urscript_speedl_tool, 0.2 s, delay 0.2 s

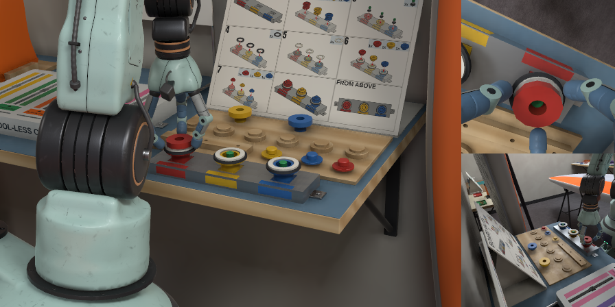R -113 517 1246, -1 100 0, -83 -1 55, 55, tips 0 -35 146, 31 17 147, -31 18 146. Camera 1431, -2 41 91, 100 4 0

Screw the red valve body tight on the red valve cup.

speedl(in_tool([0.000, 0.000, 0.000, 0.03, -0.01, -2.00]), a=5)
rq_move(156)
set_thumb([0.000, 0.000, 0.000])
set_index([0.000, 0.000, 0.000])
set_middle([0.000, 0.000, 0.000])
